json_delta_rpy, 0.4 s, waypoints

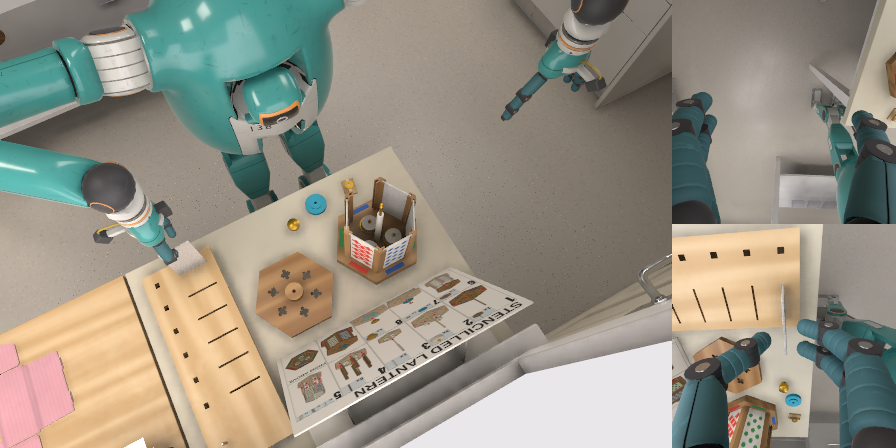R 304 -310 1017, 4 1 -100, -100 1 -4, 24, tips 0 -21 146, 12 20 147, -12 20 146. L 416 433 1107, 0 0 -100, 0 -100 0, 126, tips 0 75 145, 12 -74 147, -12 -74 147. Base. Camera 733 -149 1885, -33 15 -93, 47 88 -3

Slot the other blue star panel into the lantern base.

{"right": {"position": {"x": 1.0, "y": 0.6, "z": -26.2}, "rotation": {"roll": -0.3, "pitch": -0.4, "yaw": 0.0}, "grip": 0.13, "thumb": {"thumb_x": 0.0, "thumb_y": 5.8, "thumb_z": -1.3}, "index": {"index_x": 0.0, "index_y": -5.7, "index_z": -1.3}, "middle": {"middle_x": 0.0, "middle_y": -3.6, "middle_z": -1.0}}, "left": {"position": {"x": 0.3, "y": -0.1, "z": -0.2}}, "base": {"forward": -0.1, "left": 0.1, "turn_left": 0.0}}
